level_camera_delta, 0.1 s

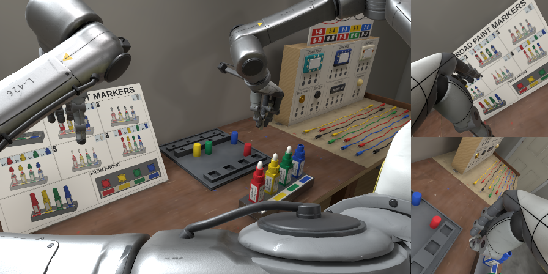R 174 350 827, 1 100 3, 72 -3 69, 3, tips 17 40 134, 25 58 135, 7 59 135, -11 47 60. L -251 256 557, 0 100 0, 61 0 -79, 104, tips 9 10 133, 25 -112 135, 7 -113 135, -11 -113 131. Base. Camera 530, 1 44 90, 100 -3 0

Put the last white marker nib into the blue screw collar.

R540494479500520499497t499510497i499496498m500494497r500500500 L500500500500500500500 B500500500
